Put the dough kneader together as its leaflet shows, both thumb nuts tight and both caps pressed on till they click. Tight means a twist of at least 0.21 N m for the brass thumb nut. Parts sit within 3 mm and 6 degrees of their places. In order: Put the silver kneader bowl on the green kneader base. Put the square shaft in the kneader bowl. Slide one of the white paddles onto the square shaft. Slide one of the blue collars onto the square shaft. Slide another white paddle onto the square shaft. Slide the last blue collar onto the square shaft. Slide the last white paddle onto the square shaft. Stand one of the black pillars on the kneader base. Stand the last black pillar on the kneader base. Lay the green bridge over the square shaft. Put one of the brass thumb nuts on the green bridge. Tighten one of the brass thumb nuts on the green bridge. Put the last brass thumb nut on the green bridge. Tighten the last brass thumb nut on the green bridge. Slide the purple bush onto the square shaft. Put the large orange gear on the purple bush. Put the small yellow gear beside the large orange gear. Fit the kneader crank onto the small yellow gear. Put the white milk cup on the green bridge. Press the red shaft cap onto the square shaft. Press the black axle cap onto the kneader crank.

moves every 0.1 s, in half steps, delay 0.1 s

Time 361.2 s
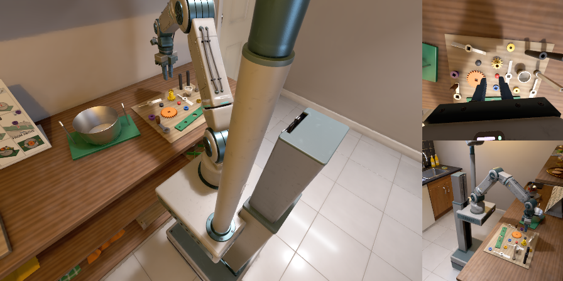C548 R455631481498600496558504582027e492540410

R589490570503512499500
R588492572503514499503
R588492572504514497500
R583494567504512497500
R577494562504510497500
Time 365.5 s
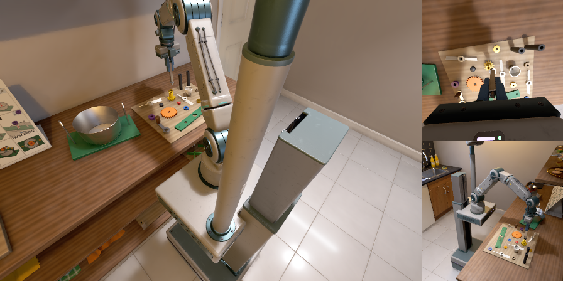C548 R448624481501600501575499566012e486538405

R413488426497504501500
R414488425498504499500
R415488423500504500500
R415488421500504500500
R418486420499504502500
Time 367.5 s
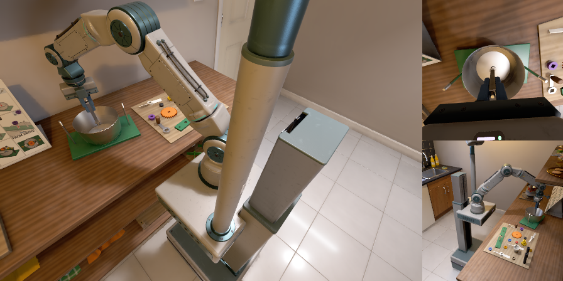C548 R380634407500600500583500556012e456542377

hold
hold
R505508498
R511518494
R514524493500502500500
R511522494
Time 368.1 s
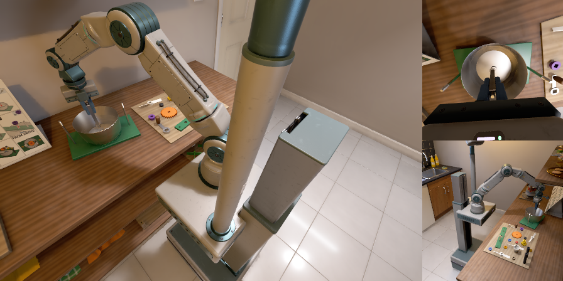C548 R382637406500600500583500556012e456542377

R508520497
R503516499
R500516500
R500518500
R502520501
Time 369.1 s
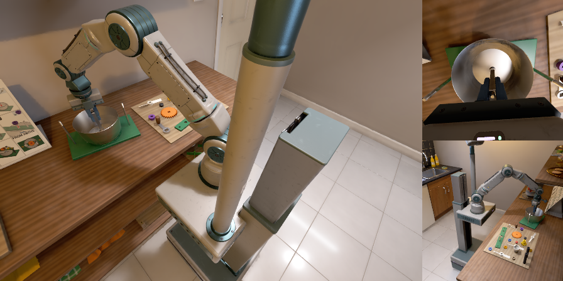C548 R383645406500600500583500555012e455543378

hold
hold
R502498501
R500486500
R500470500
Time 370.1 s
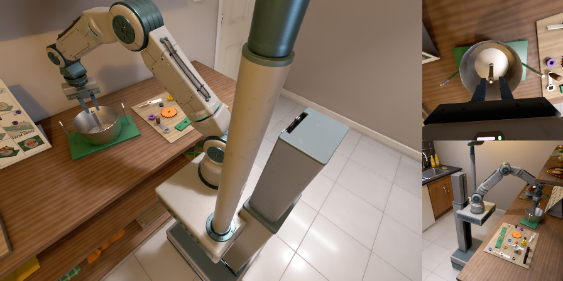C548 R387630408500600499583500556035e463537377

R589490564494496495507
R596502564492496494500
R595504566492496494504
R595510566494494495500
R596516564494494495500
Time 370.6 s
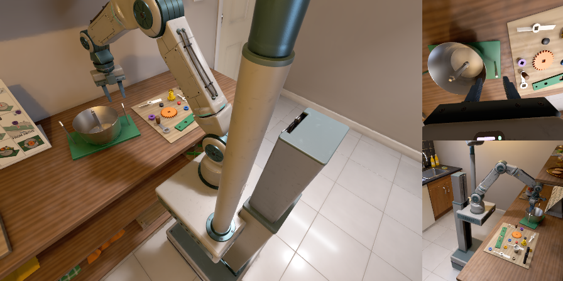C548 R410628425505600493580500559046e474532384

R594522564494496493500
R593526565494496493500
R591530565494496493500
R591530565494496495500
R591530565494496495500
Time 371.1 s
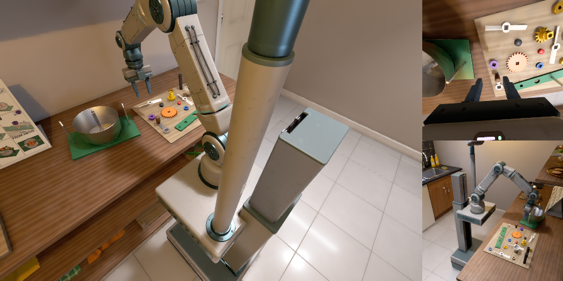C548 R434634442510599488578499563046e480533393

R592528563494494493500
R592528563494494493500
R592530563494496493500
R593530565494496495500
R591530565494496495500
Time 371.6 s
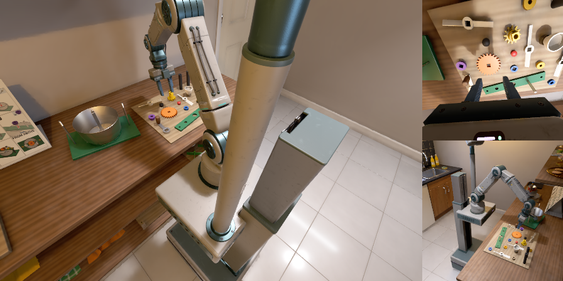C548 R457642458516597483575499566046e485539405

R591528565494496493500
R592528563494496493500
R592530563494494495500
R592530563494494495500
R592530563494496493500
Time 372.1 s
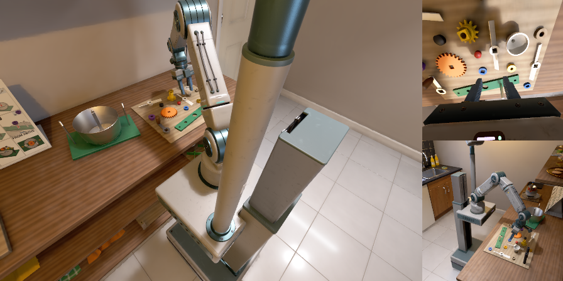C548 R480649475521595478572500569046e491548418

R590528562496496494500
R585526559495496496500
R577524553495496496500
R555518539
R534510522499498497500
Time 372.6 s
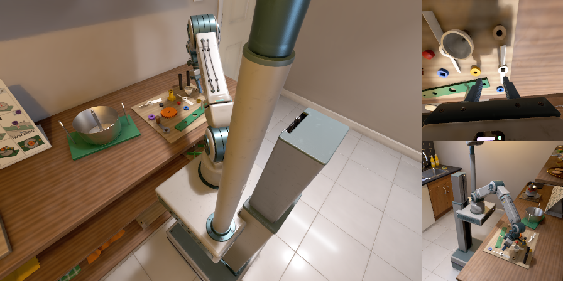C548 R502656490526593474570500572046e498560429

R515504509
R505502504
hold
hold
R499508497
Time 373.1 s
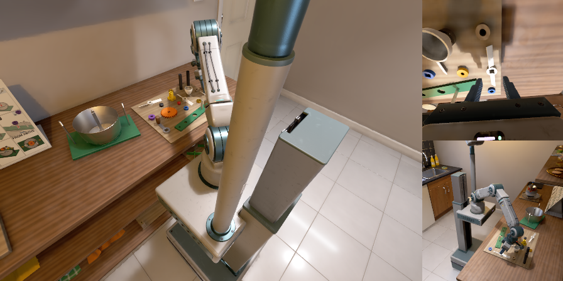C548 R505657492527593474569500572046e498561430

R499518497
R498534499
R500544500
R500540500
R500528500
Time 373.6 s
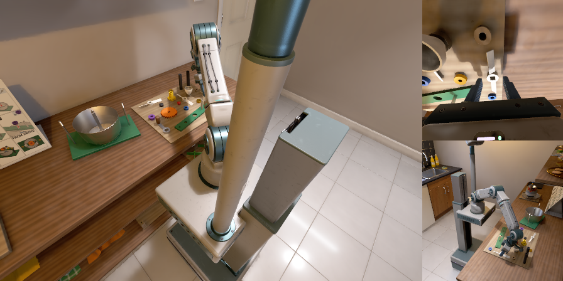C548 R504665492527593474569500572046e498565432

R500512500
hold
R500500500
R500500500500500500460
R500500500500500500460
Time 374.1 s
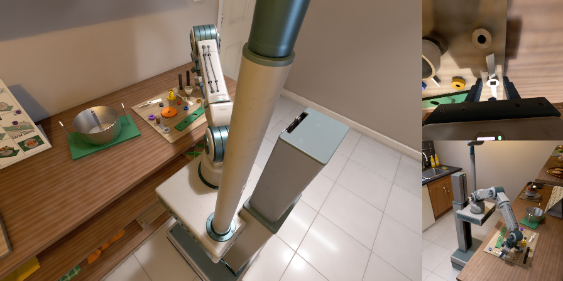C548 R504667492527593474569500572032e498566433

R500500500500500500468
hold
R500498500
R500488500
R498472499
R492450494500498500500
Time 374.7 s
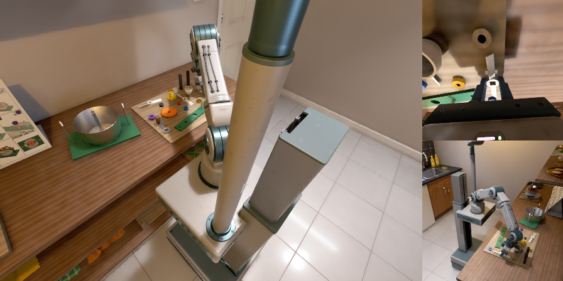C548 R504664492527593474569500572027e498565432

R486436491500496500500
R485444489500496500500
R485462489500496500500
R482474487498494499500
R474472484498492499500
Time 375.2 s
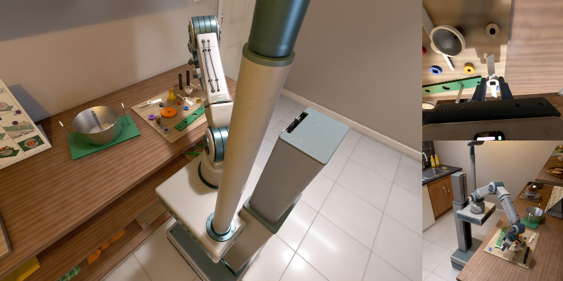C548 R501652489528593475566500575027e497557427

R454468470500486500500
R436466457500480500500
R420468445500476500500
R412474442500474500500e473460454
R409476440500472500500
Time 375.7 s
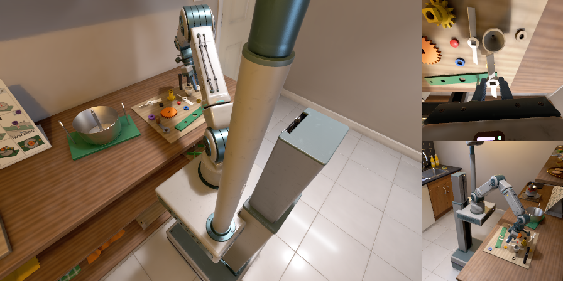C548 R484645478532593481552500585027e490547417

R409476440500472500500
R407478439498472499500
R407478439498474499500
R409478440500474500500
R409478440500472500500
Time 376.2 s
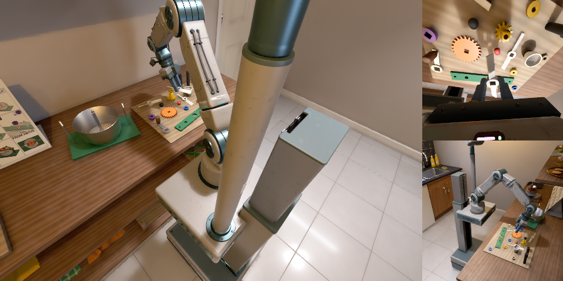C548 R461639462536593489530499596027e482541405

R409478440499472502500
R409478440499472502500
R409478440500472500500
R407478439500472500500
R407478439500472500500
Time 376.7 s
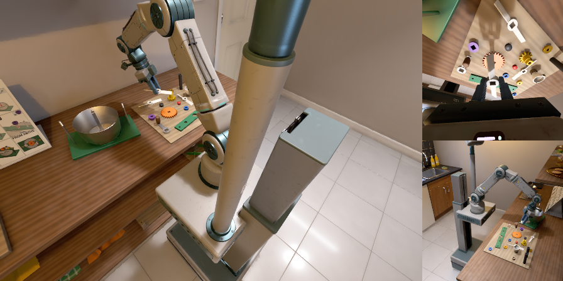C548 R437633447538593499505500600027e474538396

R407478439500472500500
R407480439500472500500
R406480441498472499500
R409482440500472500500
R407486439500472500500
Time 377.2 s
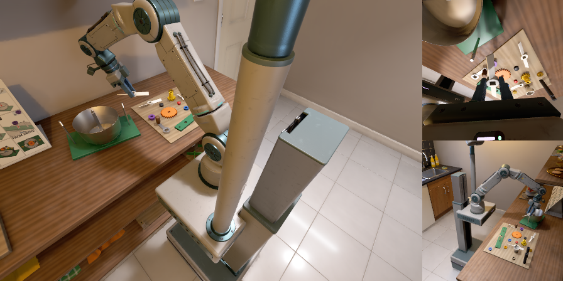C548 R414628431537593508479500598027e465540389

R405492438500472500500
R404496440499472502500
R405500438499472502500
R407500439500472500500
R412502442500474500500
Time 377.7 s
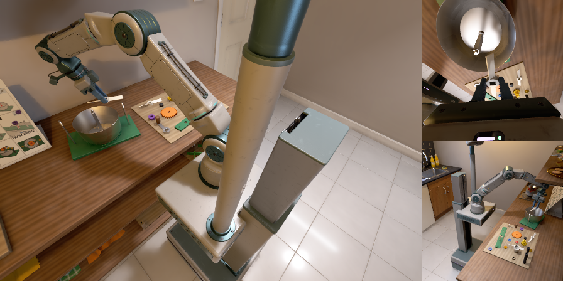C548 R390627415534593516456500590027e452549383

R422502450502476501500
R443502462501482503500
R464500477500490500500
R485500491500496500500
hold
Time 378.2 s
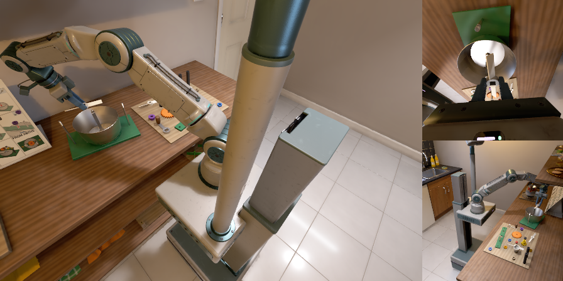C548 R377627406531593521444500583027e443556378

R500500500
hold
R503500499
R513504500
R525508498499498502500
R531510499
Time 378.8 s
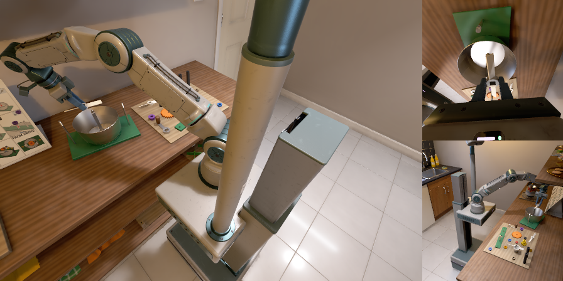C548 R378628406531593522444500583027e445554379

R531510499498498499500
R518514500
R507518499
R502520501
R500524500
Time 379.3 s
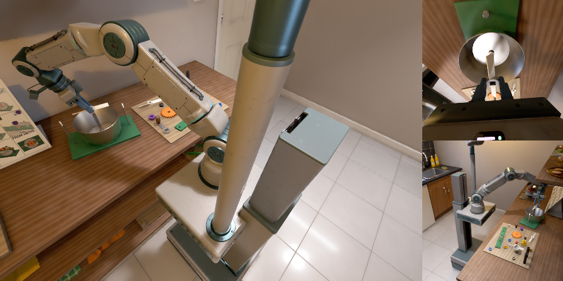C548 R383631406531593521443500582027e448551379

R500534500
R500544500
R500552500
R500556500
R500560500
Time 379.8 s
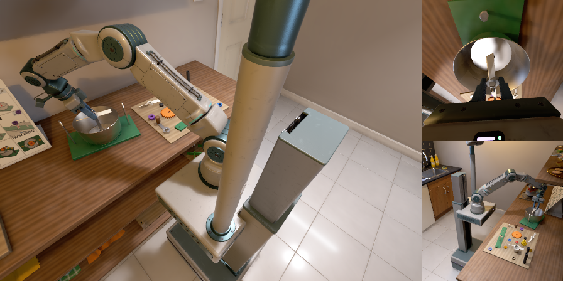C548 R383642406531593521443500582027e445555380

R500560500
R500560500
R500554500
R500542500
R500526500
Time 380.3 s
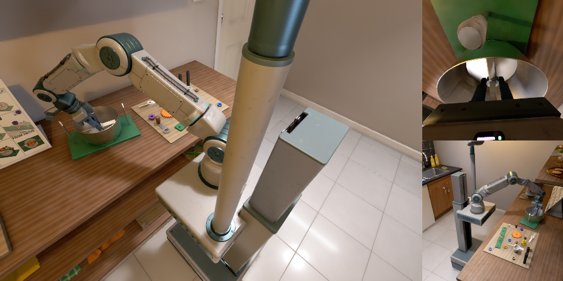C548 R383657406531593521443500582027e441561381

R500512500
hold
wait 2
R500500500
R500500500500500500514
R500500500500500500510
